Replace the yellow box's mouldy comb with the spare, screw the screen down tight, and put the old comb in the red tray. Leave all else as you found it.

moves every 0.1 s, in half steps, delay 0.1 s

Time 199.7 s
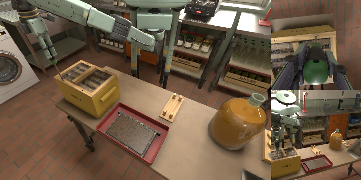C546 R399581387500600500416500554031e480559396

R502500500500388500500e504496500
R502500500500386500500
R502500500500390500500e500502498
R502498500500386500500
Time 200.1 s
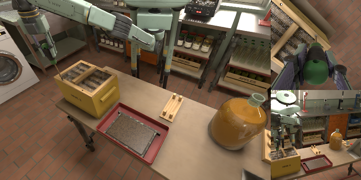C546 R399582387500600500404500471031e481558396

R502500502500388500500e502502498
R502500502500386500500
R500500502500386500500e500502498
R500498502500388500500
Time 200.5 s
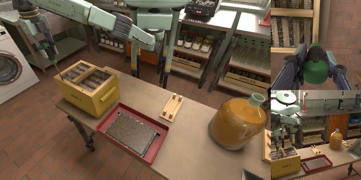C546 R399582388500600500460500408031e481558396

R500500502500388500500e500502500
R500500502500386500500
R498500502500386500500e500502500
R498498502500386500500
